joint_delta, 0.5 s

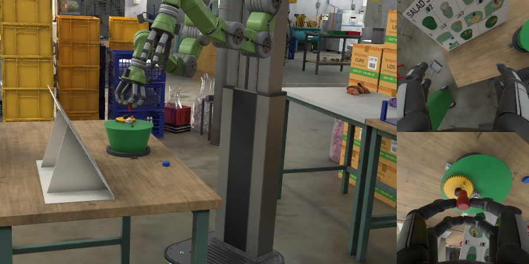R joints -18 -18 47 89 134 122 60, 498 -81 165, 34 3 -94, -8 100 1, 17, tips 18 -15 131, 18 18 131, -18 6 131, -18 -6 131. L joints 5 11 79 38 52 -137 86, 631 247 371, 34 3 -94, -72 -63 -28, 126, tips 18 74 147, 18 -74 147, -18 -74 147, -18 74 147. Torso joints 796. Base. Camera 1699 1610 572, -66 -71 -23, -74 67 5

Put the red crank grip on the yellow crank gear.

R492491477512518465524485t500504498i500494497m500495497r500505497 B500500500
